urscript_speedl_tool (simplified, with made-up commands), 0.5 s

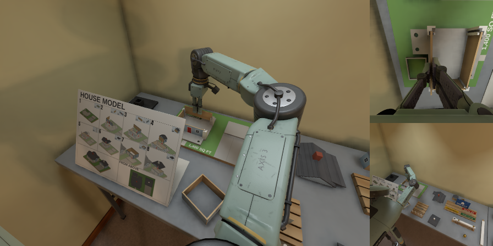R 63 465 613, -1 100 -1, -44 -1 -90, 3. Base. Camera 1317, 0 67 74, 100 0 0

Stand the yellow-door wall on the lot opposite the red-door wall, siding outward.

speedl(in_tool([0.000, 0.000, 0.037, 0.00, 0.00, 0.00]), a=5)
rq_move(255)
set_base([0.000, 0.000, 0.000])
